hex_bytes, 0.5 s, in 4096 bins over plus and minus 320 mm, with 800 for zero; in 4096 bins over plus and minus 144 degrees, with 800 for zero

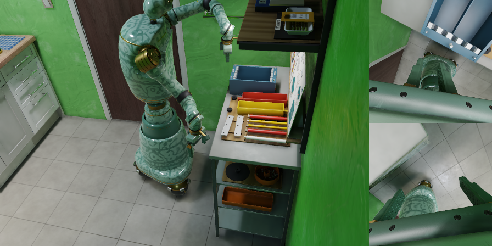R -52 1258 1245, 0 100 0, -60 0 -80, 110. L 165 1054 1808, 1 99 16, -5 16 -99, 29. Base. Camera 1255, -6 65 76, 100 10 0

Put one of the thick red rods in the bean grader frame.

8008008008008008000008BE78B7E581D8007F1BCB800800800
